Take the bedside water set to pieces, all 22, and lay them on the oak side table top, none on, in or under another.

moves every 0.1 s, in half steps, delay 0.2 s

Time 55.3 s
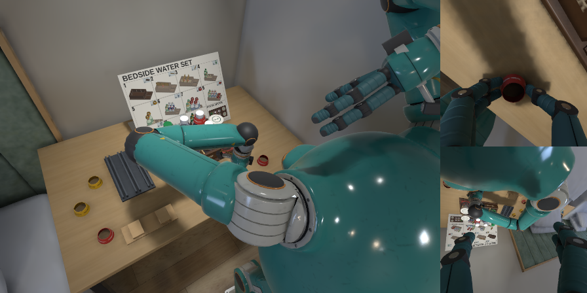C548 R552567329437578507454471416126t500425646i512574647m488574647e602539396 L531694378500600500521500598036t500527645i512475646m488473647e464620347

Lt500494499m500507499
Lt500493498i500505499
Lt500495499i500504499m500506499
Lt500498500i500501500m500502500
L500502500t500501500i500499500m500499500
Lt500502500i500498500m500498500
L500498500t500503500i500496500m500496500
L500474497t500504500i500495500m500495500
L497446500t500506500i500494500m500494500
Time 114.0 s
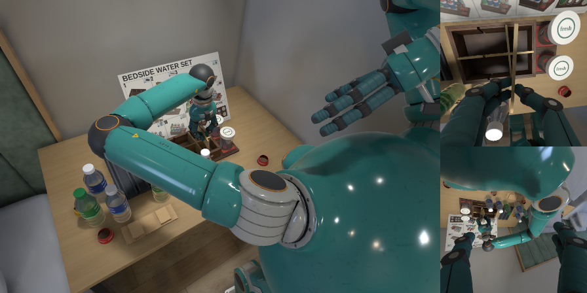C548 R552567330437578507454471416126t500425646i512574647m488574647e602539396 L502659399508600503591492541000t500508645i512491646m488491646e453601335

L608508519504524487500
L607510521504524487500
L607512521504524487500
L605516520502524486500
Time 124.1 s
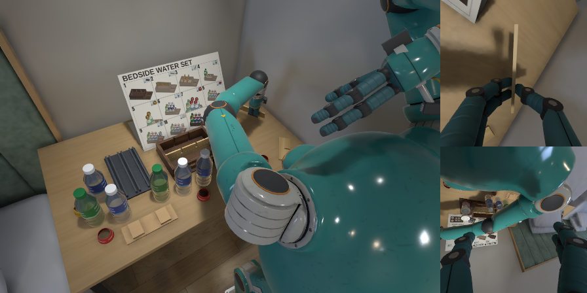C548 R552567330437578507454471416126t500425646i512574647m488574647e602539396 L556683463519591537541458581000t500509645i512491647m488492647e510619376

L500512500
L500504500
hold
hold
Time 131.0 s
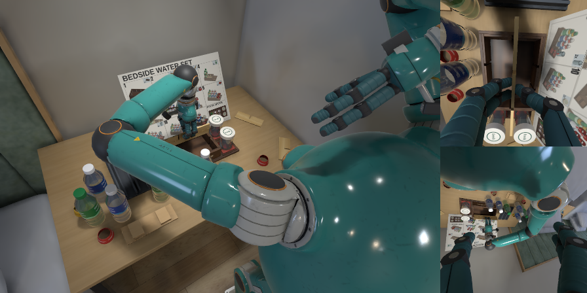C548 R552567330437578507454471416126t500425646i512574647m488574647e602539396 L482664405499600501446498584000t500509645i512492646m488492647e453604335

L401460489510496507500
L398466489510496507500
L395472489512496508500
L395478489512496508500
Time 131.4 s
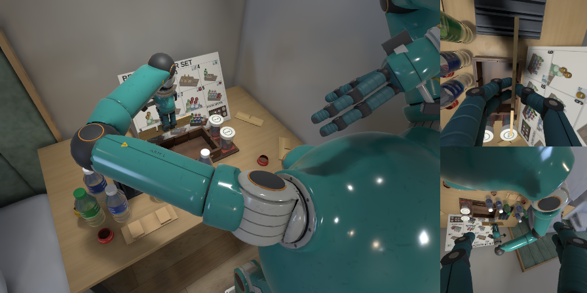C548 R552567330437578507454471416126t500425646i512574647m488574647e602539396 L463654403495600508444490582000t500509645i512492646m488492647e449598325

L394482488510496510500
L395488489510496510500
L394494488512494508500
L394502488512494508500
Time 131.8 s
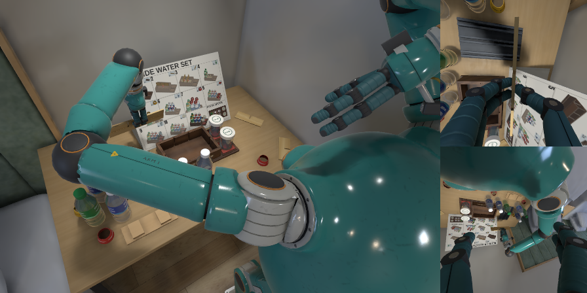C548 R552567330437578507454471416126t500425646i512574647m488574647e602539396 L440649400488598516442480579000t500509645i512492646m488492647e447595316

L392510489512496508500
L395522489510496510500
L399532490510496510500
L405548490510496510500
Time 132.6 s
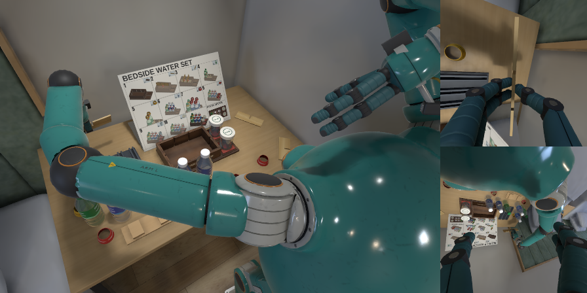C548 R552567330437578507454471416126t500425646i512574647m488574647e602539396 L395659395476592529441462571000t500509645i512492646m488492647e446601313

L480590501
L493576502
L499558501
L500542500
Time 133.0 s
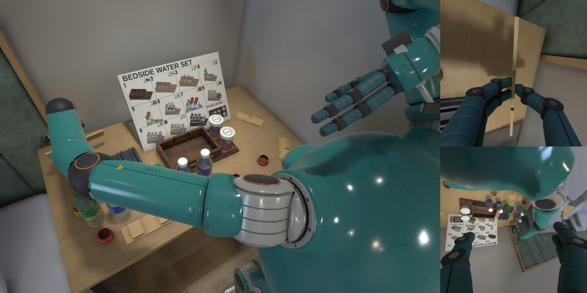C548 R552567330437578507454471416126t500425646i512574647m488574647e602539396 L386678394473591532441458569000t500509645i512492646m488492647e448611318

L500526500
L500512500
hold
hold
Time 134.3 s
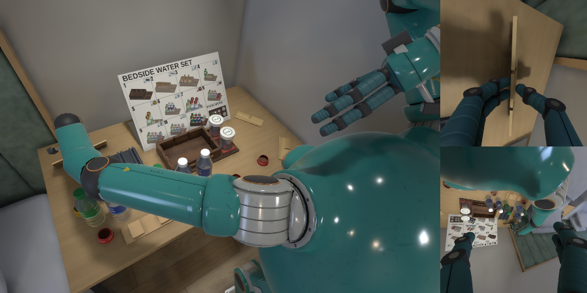C548 R552567330437578507454471416126t500425646i512574647m488574647e602539396 L386689394473591532441458569008t500513645i512488647m488488647e450617321

L512496484i500495500
L514488485
L510476490
L508466497t500501500i500499500e492472485
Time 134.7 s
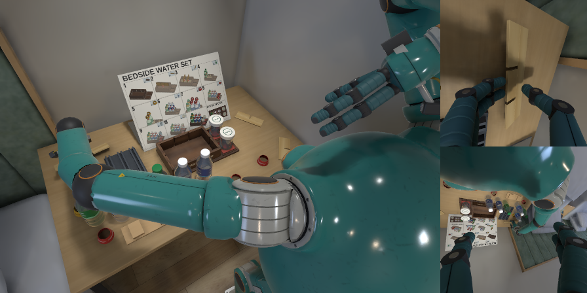C548 R552567330437578507454471416126t500425646i512574647m488574647e602539396 L389689391472591532441458569027t500522645i512479647m488478647e448616315

L523454505499504499500e492464485
L544452509497510497500t500504500i500496500m500496500
L571452515496516496500
L591456517493518493500t500503500
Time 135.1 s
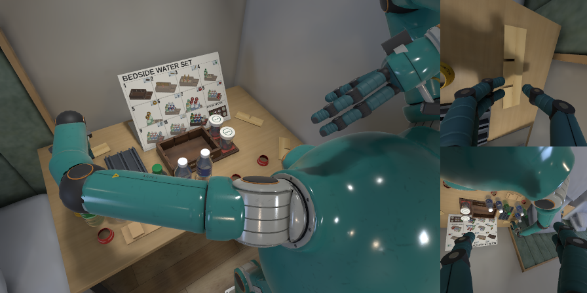C548 R552567330437578507454471416126t500425646i512574647m488574647e602539396 L393682391473591532443458570029t500523645i512478647m488478647e446611311

L601462521491520495500t500505500i500495500m500495500
L605468522491522495500t500504500i500496500
L607470521490522493500t500506500i500493500m500494500
L607474521490522493500t500503500i500497500m500497500
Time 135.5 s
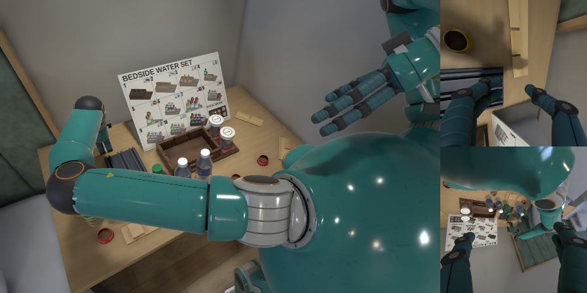C548 R552567330437578507454471416126t500425646i512574647m488574647e602539396 L413673395481593531452464580039t500529645i512473647m488473647e445604307

L608478522490522493500t500507500i500493500m500493500
L608480522490522496500t500504500i500497500m500496500
L608480522490522496500t500508500i500492500m500492500
L608482522490522496500t500503500i500496500m500497500
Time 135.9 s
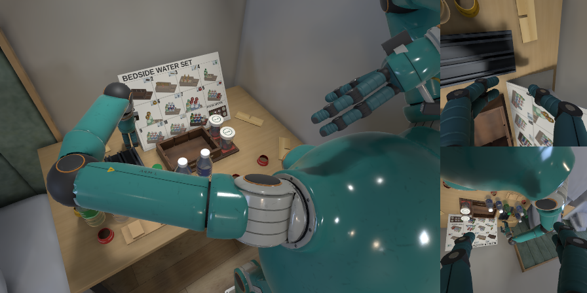C548 R552567330437578507454471416126t500425646i512574647m488574647e602539396 L436667399489596526464472589051t500535645i512467647m488467647e445601309

L610484524490522496500t500508500i500492500m500492500
L608486522489520498500t500503500i500496500m500496500e516498556
L608488522489520498500t500507500i500493500m500492500
L611488522489522498500
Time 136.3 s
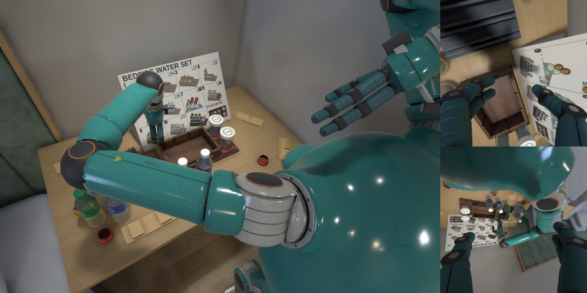C548 R552567330437578507454471416126t500425646i512574647m488574647e602539396 L460663404495598520479479595065t500542645i512460647m488460647e447602318

L612492521489522498500
L610492524490522499500
L610494524490522499500
L608496522489522500500
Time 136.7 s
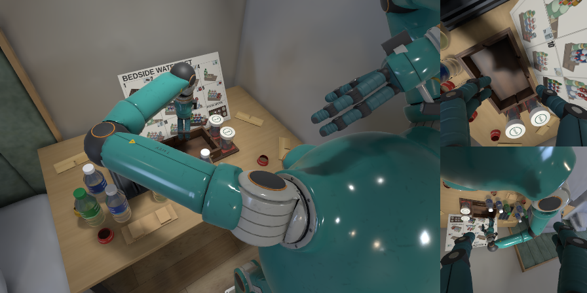C548 R552567330437578507454471416126t500425646i512574647m488574647e602539396 L484661409499599513494487599075t500546645i512455647m488454647e452603332

L610500521489522500500
L607506521489522500500
L593510519492518500500
L573514516494514500500
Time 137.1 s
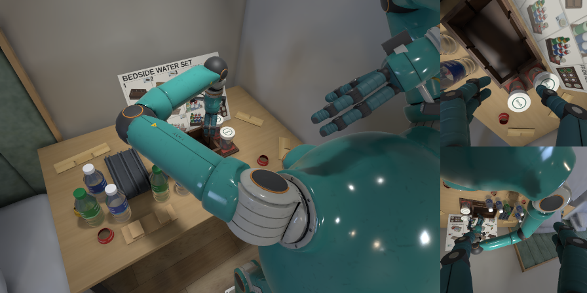C548 R552567330437578507454471416126t500425646i512574647m488574647e602539396 L508661414500600505511495599075t500547645i512454647m488454647e462604349

L546520510496508502500
L523522505499504501500
L507516501500502500500
hold
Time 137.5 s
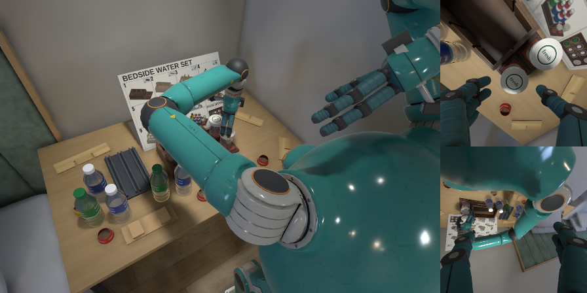C548 R552567330437578507454471416126t500425646i512574647m488574647e602539396 L521664417499600500520500598075t500547645i512454647m488454647e473606360

L500500500
hold
L500502500m500501500
L497514503
L494528503t500499500m500499500
L496534502t500496500i500502500m500502500
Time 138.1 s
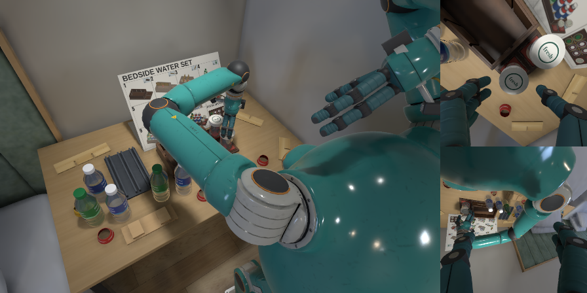C548 R552567330437578507454471416126t500425646i512574647m488574647e602539396 L522666417500600500520500598075t500547645i512454647m488454647e473608360

L499528501499498499500t500499500i500500499m500499500
L500516500m500501500
L500506500
Lt500501500
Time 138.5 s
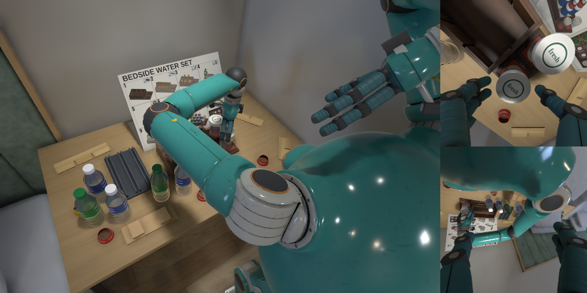C548 R552567330437578507454471416126t500425646i512574647m488574647e602539396 L521672417500600500520500598073t500545645i512455647m488455647e474611360

Lt500496500i500505500m500503499
Lt500488500i500513501m500511500
Lt500488500m500512500
Lt500490500i500511500m500512500
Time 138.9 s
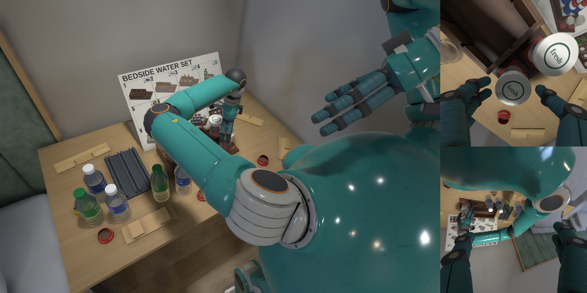C548 R552567330437578507454471416126t500425646i512574647m488574647e602539396 L521673417500600500520500598072t500545645i512455646m488455647e474611360

Lt500497499i500503499m500503499
Lt500493499i500504499m500504499
Lt500489498i500506499m500506499
Lt500490498
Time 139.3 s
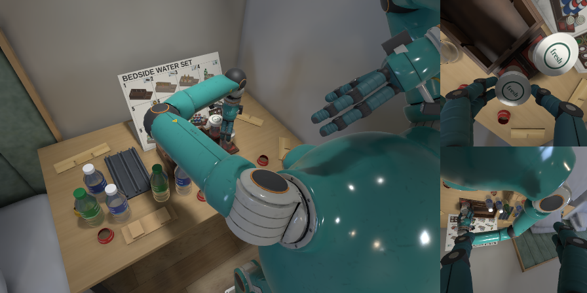C548 R552567330437578507454471416126t500425646i512574647m488574647e602539396 L521673417500600500520500598053t500535646i512466647m488465647e474611360

Lt500489498i500508499m500509499
Lt500490498i500509499
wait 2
L500476500
L500456497503500500500
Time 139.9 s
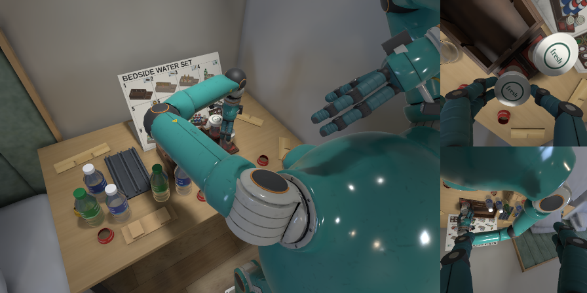C548 R552567330437578507454471416126t500425646i512574647m488574647e602539396 L521673417500600500520500598051t500534645i512467647m488465647e474611360

L500458483
L498478465
L494496442
L491514422
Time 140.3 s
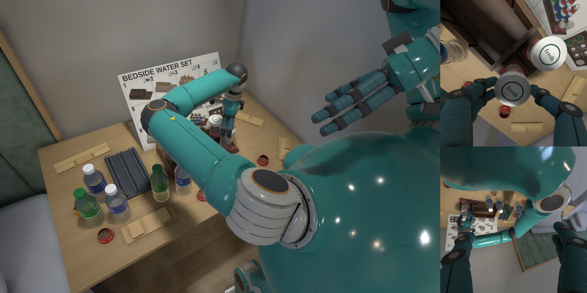C548 R552567330437578507454471416126t500425646i512574647m488574647e602539396 L521666416500600501520499598051t500534645i512467647m488465647e472608359

L490532414497502500500
L492546418
L495558432
L496566449500500500500
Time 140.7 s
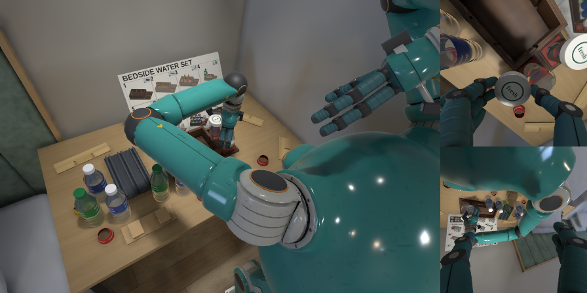C548 R552567330437578507454471416126t500425646i512574647m488574647e602539396 L520668401500600501520499598051t500534645i512467647m488465647e464609351

L498572470
L498572487e501532490
L498564496
L500548500
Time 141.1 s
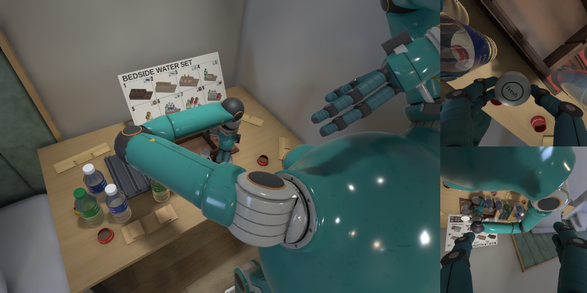C548 R552567330437578507454471416126t500425646i512574647m488574647e602539396 L519682389500600501520499598051t500534645i512467647m488465647e460617343

L501532501
L500522500
L500512500
hold
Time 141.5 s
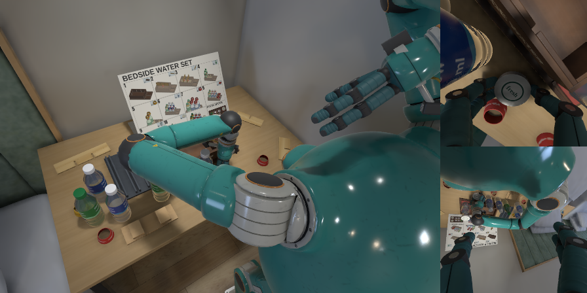C548 R552567330437578507454471416126t500425646i512574647m488574647e602539396 L519693389500600500520500598051t500534645i512467647m488465647e461622343

hold
L500502500t500495499i500504499m500504499
L500500500t500499500i500500501m500500501
Lt500501500i500498500m500498500
L500496500t500502500i500497500m500497500
L500478500t500503500i500496500m500496500
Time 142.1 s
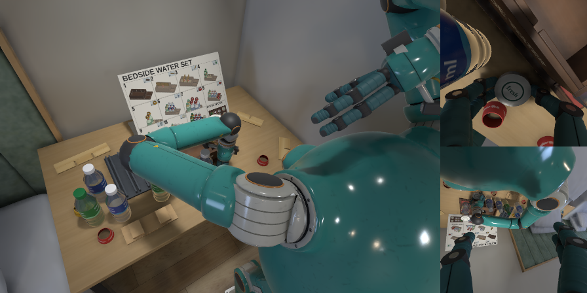C548 R552567330437578507454471416126t500425646i512574647m488574647e602539396 L519694389500600500521500598053t500535645i512466647m488465647e462622343

L499452501t500509500i500492500m500493500
L499428507t500510500i500491500m500493500
L498414514
L495412531
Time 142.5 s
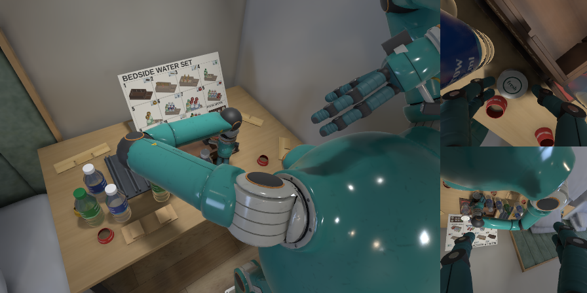C548 R552567330437578507454471416126t500425646i512574647m488574647e602539396 L519687389500600501520499598064t500541646i512460647m488459647e461620343

L490418548m500498500
L489430567
L487444581t500501500i500499500
L484458590m500499500
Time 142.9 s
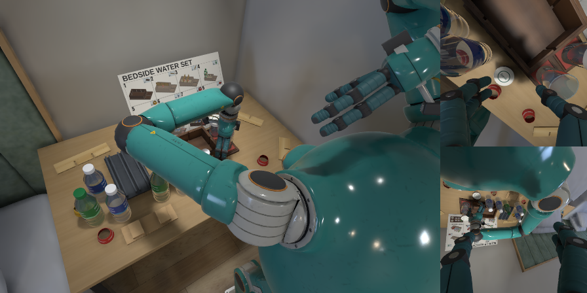C548 R552567329437578507454471416126t500425646i512574647m488574647e602539396 L517669397500600501520499598074t500546645i512455647m488455647e461610346

L484472595
L483486597500500500500
L483498594
L484510581
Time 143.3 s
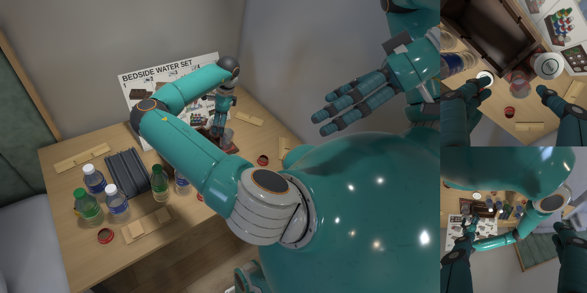C548 R552567330437578507454471416126t500425646i512574647m488574647e602539396 L514661417500600500520500598075t500547645i512455647m488454647e468605356

L488518565
L491524541
L496522521
L499514507
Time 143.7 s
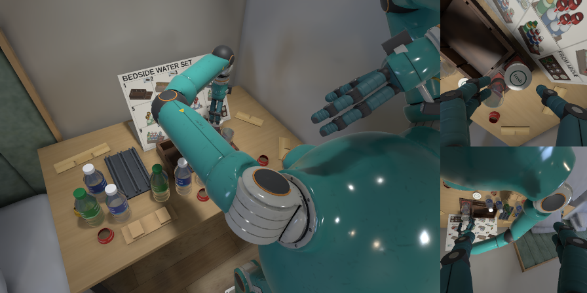C548 R552567330437578507454471416126t500425646i512574647m488574647e602539396 L511663433501600499520501598075t500547645i512455647m488454647e478605365

L499506501
hold
hold
L500514500
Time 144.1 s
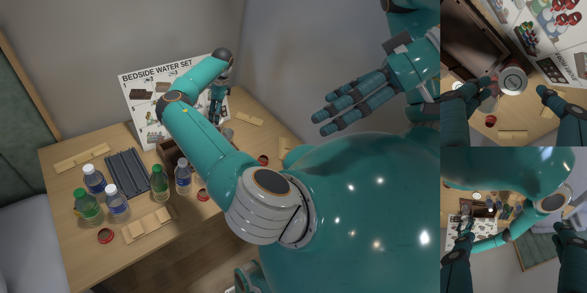C548 R552567330437578507454471416126t500425646i512574647m488574647e602539396 L510666434500600500520500598075t500547645i512455647m488454647e481606366

L500530500t500499500i500501500m500501500
L500534500
L497528500
L499516499
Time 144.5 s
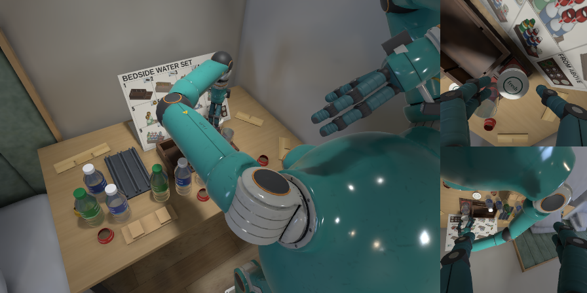C548 R552567330437578507454471416126t500425646i512574647m488574647e602539396 L510670434500600500520500598075t500547645i512455647m488455647e481607366

hold
hold
Lt500496500i500504500m500504500
Lt500488500i500512500m500512500
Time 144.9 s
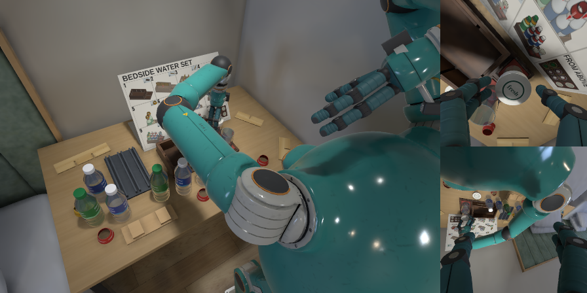C548 R552567330437578507454471416126t500425646i512574647m488574647e602539396 L510673434500600500521500598074t500546645i512455647m488455647e481609366

Lt500488500i500512500m500512500
Lt500493500i500506500m500507500
Lt500497499i500503499
Lt500493499i500504499m500505499
Lt500490498i500507499m500507499
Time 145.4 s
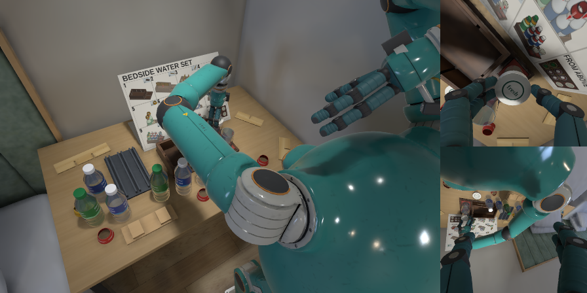C548 R552567330437578507454471416126t500425646i512574647m488574647e602539396 L510673434500600500520500598054t500536646i512465647m488465647e481609366

hold
Lt500490498i500508499m500509498
hold
hold
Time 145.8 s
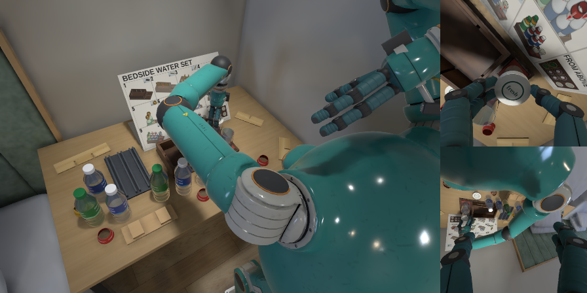C548 R552567330437578507454471416126t500425646i512574647m488574647e602539396 L510673434500600500520500598052t500534645i512466646m488465647e481609366

L500478500m500509499
L504456501
L518458501
L541480497
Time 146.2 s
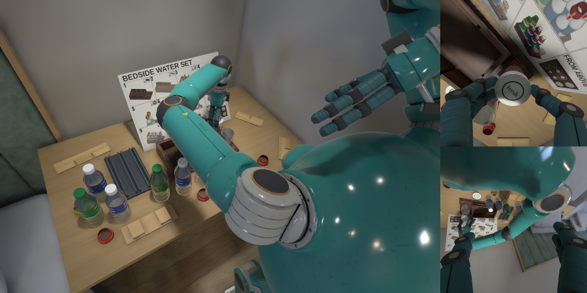C548 R552567330437578507454471416126t500425646i512574647m488574647e602539396 L510671434500600500520500598051t500534645i512467646m488466646e481609366

L571502498
L592514499
L600526499
L605532497
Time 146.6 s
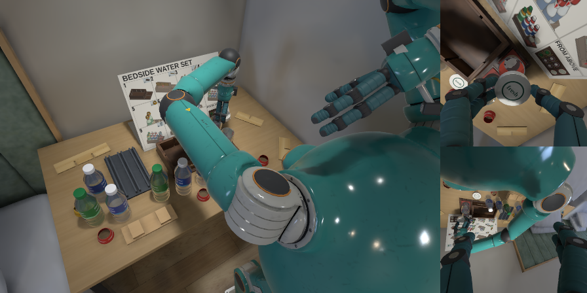C548 R552567329437578507454471416126t500425646i512574647m488574647e602539396 L518666434500600500521500598051t500534645i512467646m488466647e484606368

L602538497
L600540498
L598546499
L596550497
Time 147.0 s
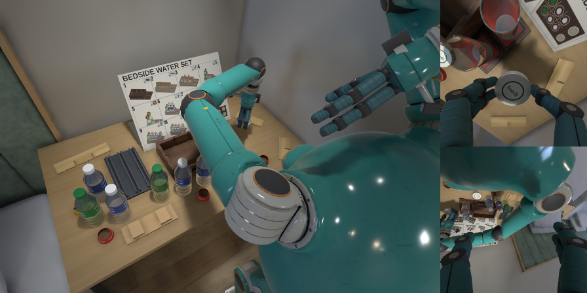C548 R552567330437578507454471416126t500425646i512574647m488574647e602539396 L541672434500600500520500598051t500534645i512467646m488466647e497610374

L585554498
L574556498
L550552500
L528546499
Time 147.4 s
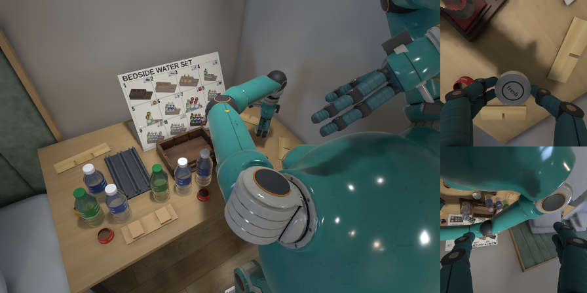C548 R552567330437578507454471416126t500425646i512574647m488574647e602539396 L561683434500600500521500598051t500534645i512467646m488466647e513615377

L511536500
L503526500
hold
L499504501
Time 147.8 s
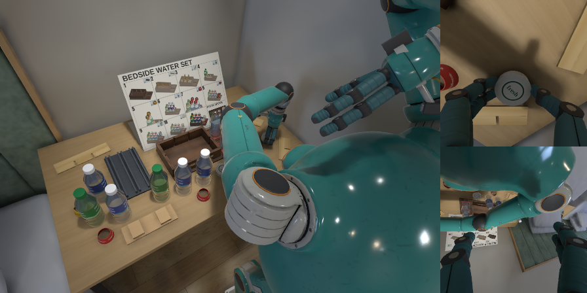C548 R552567330437578507454471416126t500425646i512574647m488574647e602539396 L568693434500600500520500598051t500534645i512467646m488466647e522620377

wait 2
L500502500t500495499i500504499m500504499
L500500500t500499500i500500501m500500501
Lt500501500i500498500m500498500
L499496501t500502500i500497500m500497500
